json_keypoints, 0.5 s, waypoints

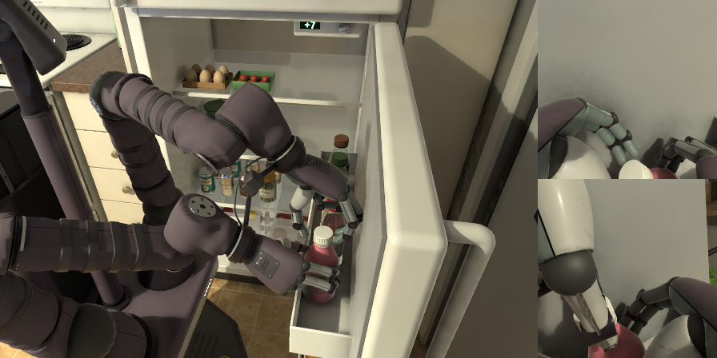R 490 -43 26, 53 58 -62, 74 -67 0, 55, tips 16 6 140, 25 76 141, 7 76 141, -9 37 57, -23 35 52. L 491 -41 96, 6 0 -100, -100 -3 -6, 43, tips 15 -12 139, 23 -71 140, 6 -71 140, -9 -32 70, -22 -32 62. Camera 508 -546 585, -17 79 -59, 98 19 -2
{"right": {"points": [427.1, -113.5, 99.8, 462.6, -18.5, 25.5, 518.2, -68.3, 25.9], "thumb": [16.1, 6.2, 139.9], "index": [24.6, 75.7, 140.9], "middle": [6.7, 76.0, 140.7], "ring": [-8.9, 36.5, 57.3], "little": [-23.0, 35.4, 52.1]}, "left": {"points": [483.8, -40.4, 216.0, 459.7, -41.6, 94.3, 522.9, -39.9, 98.2], "thumb": [14.8, -12.4, 139.0], "index": [23.5, -70.7, 140.3], "middle": [6.0, -71.0, 140.4], "ring": [-8.7, -32.4, 70.1], "little": [-21.9, -31.6, 62.1]}}

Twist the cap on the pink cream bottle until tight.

{"right": {"points": [427.3, -113.7, 99.5, 468.1, -23.6, 25.2, 512.7, -63.6, 25.4], "thumb": [17.2, 35.1, 134.9], "index": [21.8, 60.0, 137.2], "middle": [6.3, 60.1, 136.2], "ring": [-8.8, 36.6, 57.4], "little": [-23.1, 34.6, 52.8]}, "left": {"points": [488.2, -44.7, 216.1, 476.9, -50.1, 95.0, 513.3, -31.0, 97.8], "thumb": [14.8, -21.7, 139.1], "index": [23.5, -61.2, 140.4], "middle": [6.0, -60.9, 140.5], "ring": [-8.7, -32.4, 70.2], "little": [-22.2, -31.8, 61.6]}}
